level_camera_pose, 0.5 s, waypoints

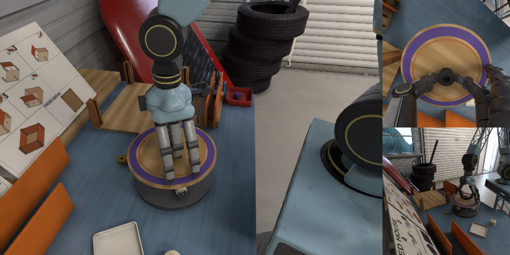R -50 434 459, 0 100 0, 33 0 -94, 33, tips 0 -29 175, 30 95 176, 0 27 178, -30 95 176. Camera 1383, 0 64 77, 100 0 0
R488608365500600500533500406033t500500500i500500500m500500500r500500500

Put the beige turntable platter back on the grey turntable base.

R488615365500600500533500406018t500519494m500471489
